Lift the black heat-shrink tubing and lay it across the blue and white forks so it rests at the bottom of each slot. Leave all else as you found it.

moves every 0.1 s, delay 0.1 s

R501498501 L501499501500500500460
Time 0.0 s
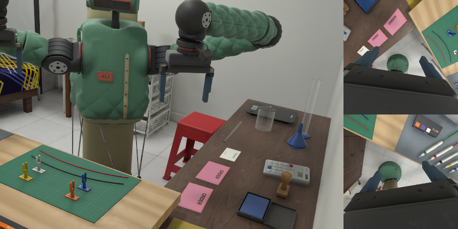C522 R379583516500600500402500478110e276551585 L517579482500600500402500478110e590541584

R501498501 L492499499500496500460
L477499495500490500460
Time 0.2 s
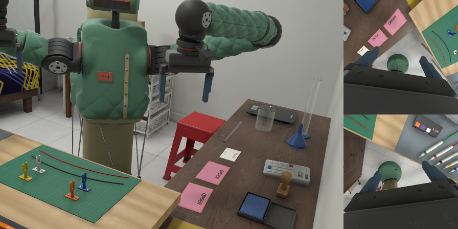C522 R379583516500600500402500478110e276551585 L516579482500600500403500476108e589541584

L460501491500486500460e470496476
L451503489500485500460e463495473
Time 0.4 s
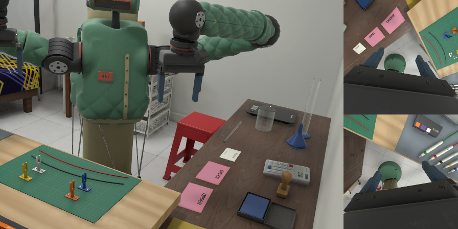C522 R379583516500600500402500478110e276552585 L508580480500600500406500467068e584540580

L446505487499485500460e459496471
R501498502 L446506487499485500478e457498471
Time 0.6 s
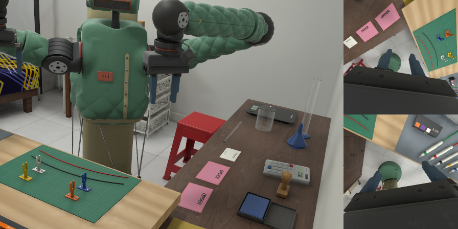C522 R379583516500600500402500478110e276551585 L500580478500600500409500459037e580538578

L447509487500485500500e456500471
L449512488500485501500e456503472
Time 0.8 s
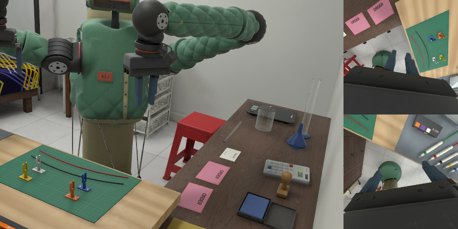C522 R379583516500600500402500478110e276551585 L489582475501600500413501450025e572537573

L448516488499485501500e455505472
L450518488499485500500e456508474
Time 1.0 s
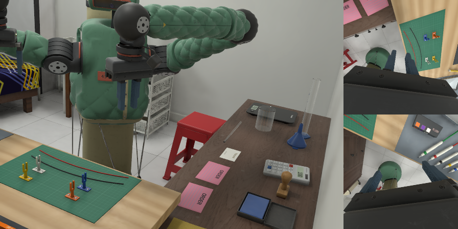C522 R379583516500600500402500478110e276551585 L475586471500600500421500438025e560537566

L451522488499485500500e456511474
L453527489500485500500e457514476
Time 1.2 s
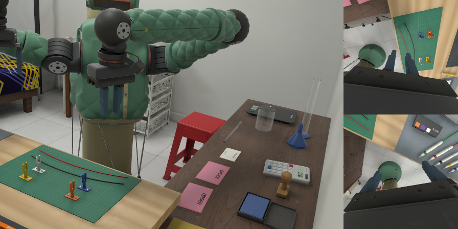C522 R379583516500600500402500478110e276551585 L465591469501600500428501430025e552538561

L458532490500485501500e460517477
L463537491499485501500
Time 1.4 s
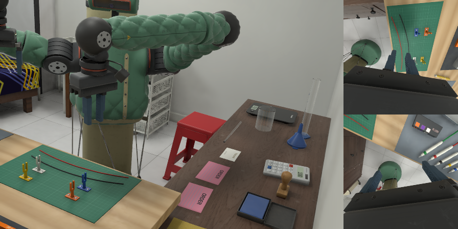C522 R379583516500600500402500478110e276551585 L455598466500600501436501423025e544540558

L472539493499485500500
L480539496499485500500
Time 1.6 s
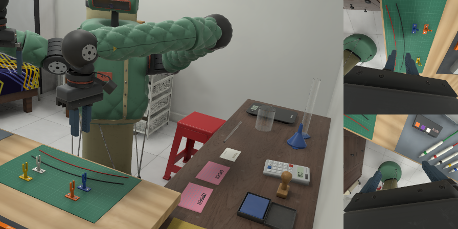C522 R379583516500600500402500478110e276551585 L449606464500600500445500417025e539543554

L490532499499485500500e485516489
L496523500499486501500e490511492
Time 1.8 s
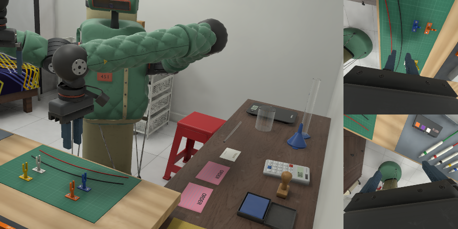C522 R379583516500600500402500478110e276551585 L446614464500600500454500411025e537546553

L499512501500489501500
hold
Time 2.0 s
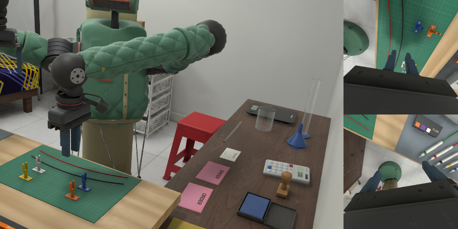C522 R379583516500600500402500478110e276551585 L446617464500600500462500407025e537546552

L500500501
hold
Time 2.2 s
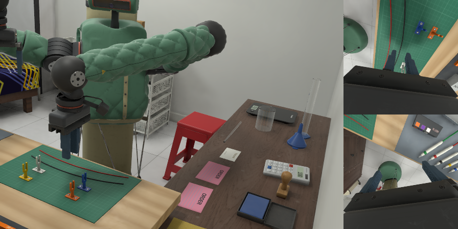C522 R379583516500600500402500478110e276551585 L446617464500600500463500407025e537547552

hold
hold
L501498502
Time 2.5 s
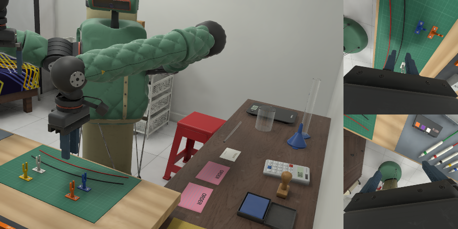C522 R379583516500600500402500478110e276551585 L446617464500600500463500407025e536547552

L502497503
L502496503
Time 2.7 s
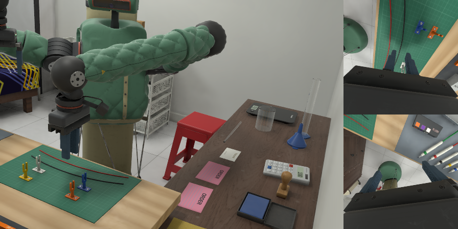C522 R379583516500600500402500478110e276551585 L446617464500600500463500407025e537547552

hold
hold
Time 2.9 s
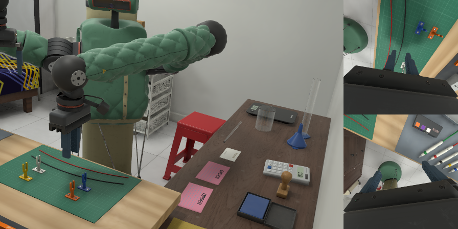C522 R379583516500600500402500478110e276551585 L446617464500600500463500407025e537546552

hold
L500508501
L500517500
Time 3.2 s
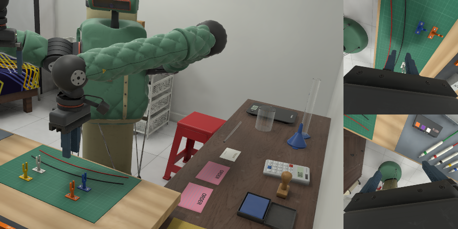C522 R379583516500600500402500478110e276551585 L446617464500600500463500407025e537546552

L500523500
L500521500e493515493
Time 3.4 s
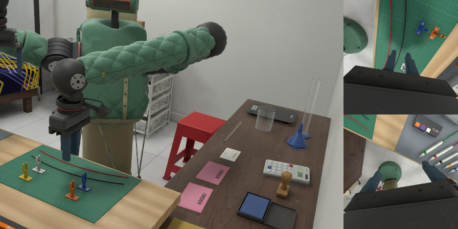C522 R379583516500600500402500478110e276551585 L446622464500600500463500407025e537550551

L500519501
L500516501
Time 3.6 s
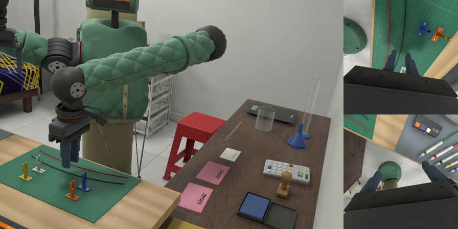C522 R379583516500600500402500478110e276551585 L446625464500600500463500407025e537550551

L501513501
L501509501
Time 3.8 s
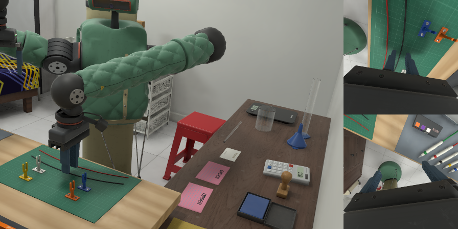C522 R379583516500600500402500478110e276551585 L445630464500600500463500407025e537553550

hold
hold
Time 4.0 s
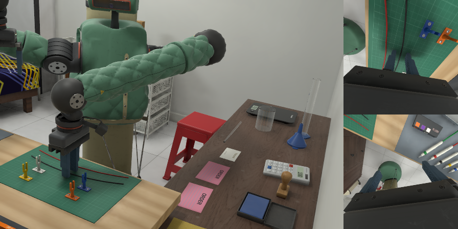C522 R379583516500600500402500478110e276551585 L446631464500600500463500407025e537553550

hold
L501499501
hold
L501500501
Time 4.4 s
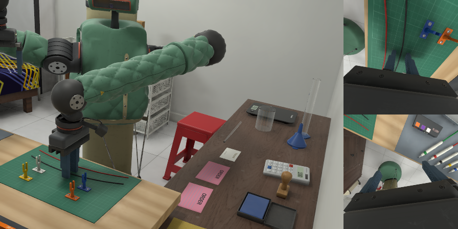C522 R379583516500600500402500478110e276551585 L446632464500600500463500407025e537553550

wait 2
L501500501500500500475
hold
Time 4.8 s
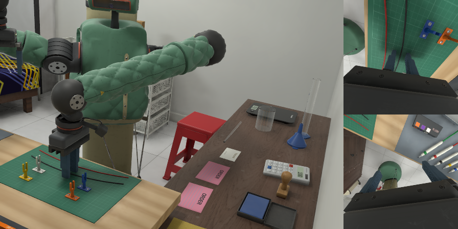C522 R379583516500600500402500478110e276551585 L446632464500600500463500407025e537553550

hold
hold
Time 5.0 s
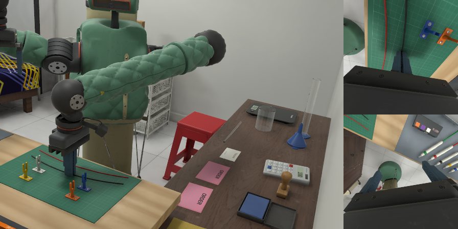C522 R379583516500600500402500478110e276551585 L446632463500600500463500407001e537554550

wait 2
L500492501
L500482500
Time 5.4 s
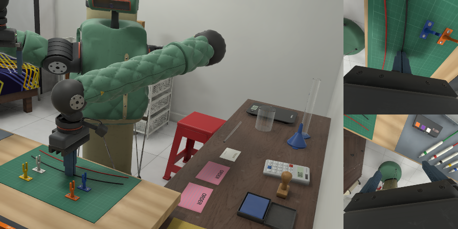C522 R379583516500600500402500478110e276551585 L446632463500600500463500407001e537554550

L499471499499502500500e489493499
L498466497499503500500e487491500
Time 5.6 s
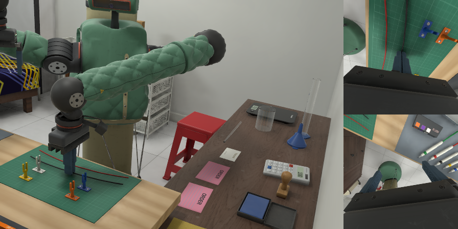C522 R379583516500600500402500478110e276551585 L445629463500600500463500407001e537553550

L495466492500504500500
L493472488500504500500
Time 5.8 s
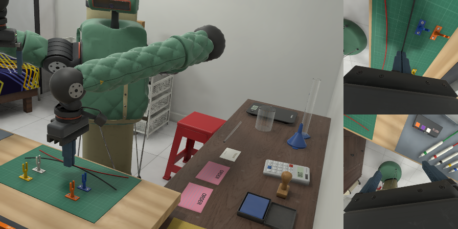C522 R379583516500600500402500478110e276551585 L445621462500600500460500408001e534548551

L492485486500503500500
L493496488500502500500
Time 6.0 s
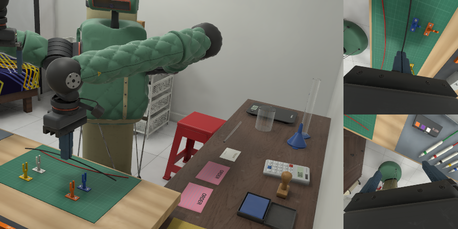C522 R379583517500600500402500478110e276551585 L443617460500600500458500409001e532548550

L497501493
hold
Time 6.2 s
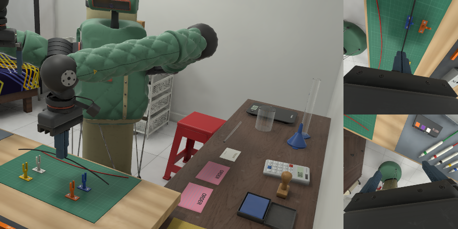C522 R379583516500600500402500478110e276551585 L442616457500600500457500410001e529550549

hold
hold
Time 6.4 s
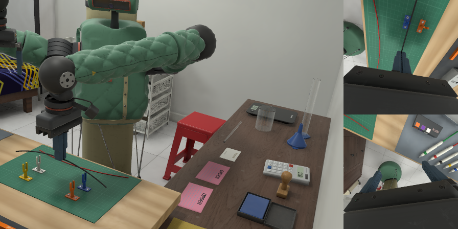C522 R379583516500600500402500478110e276551585 L441616456500600500457500410001e529550549

hold
hold
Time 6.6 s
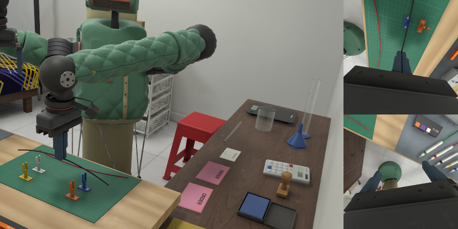C522 R379583516500600500402500478110e276551585 L442616456500600500457500410001e529550549

hold
hold
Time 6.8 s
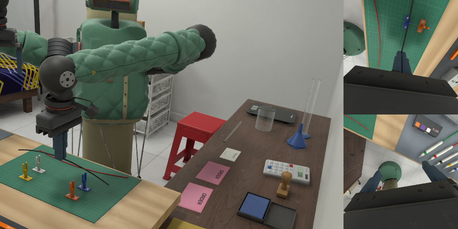C522 R379583516500600500402500478110e276551585 L441616456500600500457500410001e529550549

hold
hold
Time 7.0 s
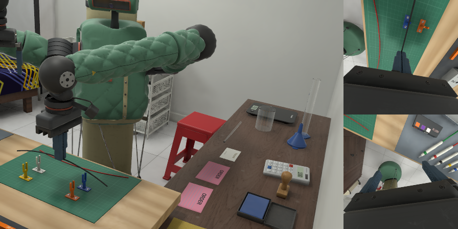C522 R379583516500600500402500478110e276551585 L441616456500600500457500410001e529550549

hold
hold
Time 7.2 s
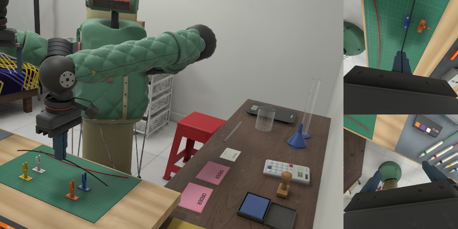C522 R379583516500600500402500478110e276551585 L441616456500600500457500410001e529550549

hold
hold
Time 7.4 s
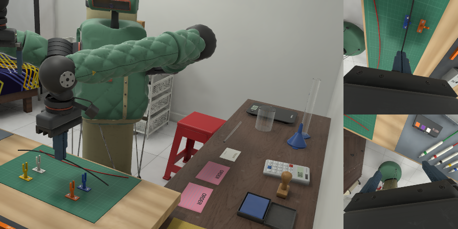C522 R379583516500600500402500478110e276551585 L441616456500600500457500410001e529550549

L500504501
L500509501
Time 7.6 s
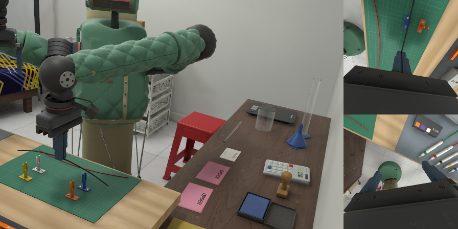C522 R379583516500600500402500478110e276551585 L441616456500600500457500410001e529550549

L500513501
L501512501e493510495
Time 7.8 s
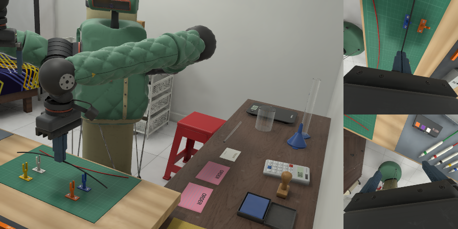C522 R379583516500600500402500478110e276551585 L441618456500600500457500410001e529551549

L501511502
L501509502
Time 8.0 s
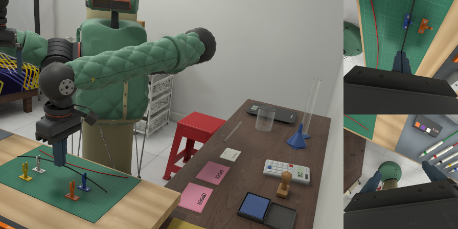C522 R379583516500600500402500478110e276551585 L441621456500600500457500410001e529552548

hold
L501501501
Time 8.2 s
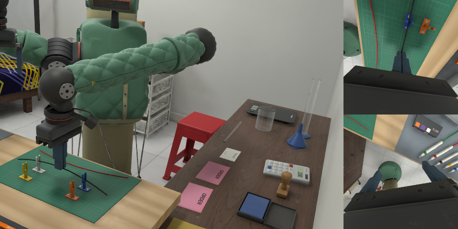C522 R379583516500600500402500478110e276551585 L441623456500600500457500410001e529553548

hold
hold
hold
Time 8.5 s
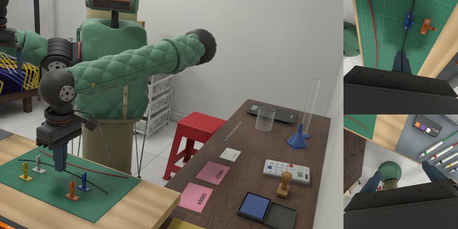C522 R379583516500600500402500478110e276551585 L441624456500600500457500410001e529553548

L501498501500501500529
hold
hold
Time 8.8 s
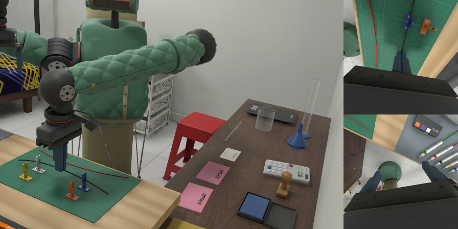C522 R379583516500600500402500478110e276551585 L441624456500600500456500410016e529553548

hold
hold
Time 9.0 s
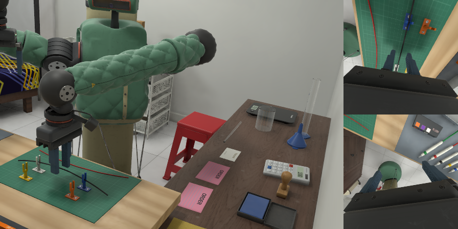C522 R379583516500600500402500478110e276551585 L441624456500600500456500410030e529553548

hold
L500489501
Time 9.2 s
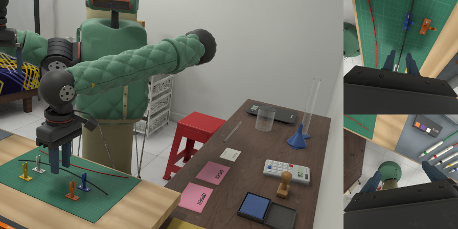C522 R379583516500600500402500478110e276551585 L441624456500600500456500410030e529553548

L500473501
L501456502e489488503
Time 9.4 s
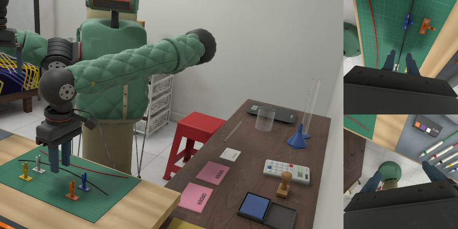C522 R379583516500600500402500478110e276551585 L441620456500600500456500410030e529552548

L501447502e487483505
L501443502e484483504
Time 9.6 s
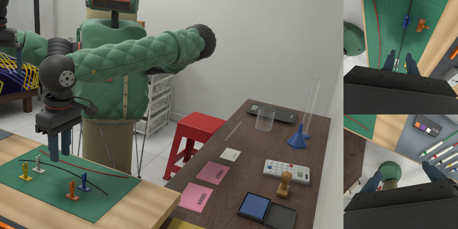C522 R379583516500600500402500478110e276551585 L441610456500600500456500410030e528547550

L501447501e484487503
L501462501
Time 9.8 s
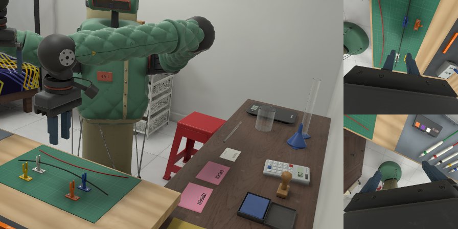C522 R379583517500600500402500478110e276551585 L441601456500600500456500410030e527544551

L501480501
hold
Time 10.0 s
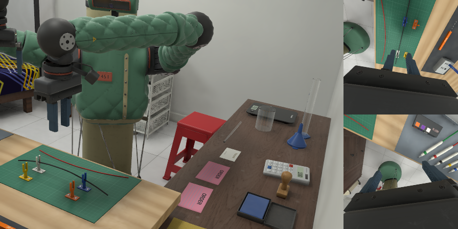C522 R379583516500600500402500478110e276551585 L441594456500600500456500410030e525541552

hold
hold
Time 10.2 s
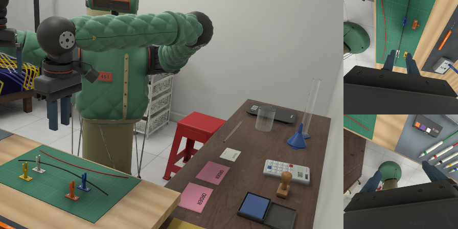C522 R379583516500600500402500478110e276551585 L441594456500600500456500410030e525541553

hold
hold
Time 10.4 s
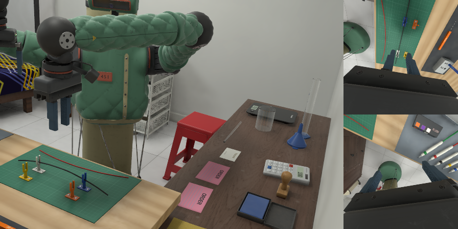C522 R379583516500600500402500478110e276551585 L441594456500600500456500410030e525541553

hold
hold
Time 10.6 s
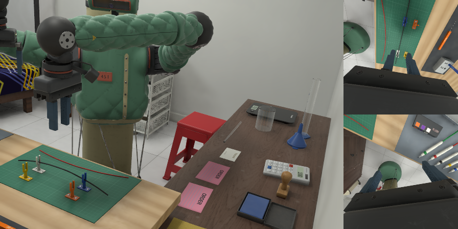C522 R379583516500600500402500478110e276551585 L441594456500600500456500410030e525541553

hold
hold
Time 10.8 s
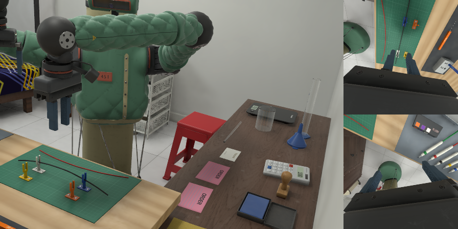C522 R379583516500600500402500478110e276551585 L441594456500600500456500410030e525541553

done
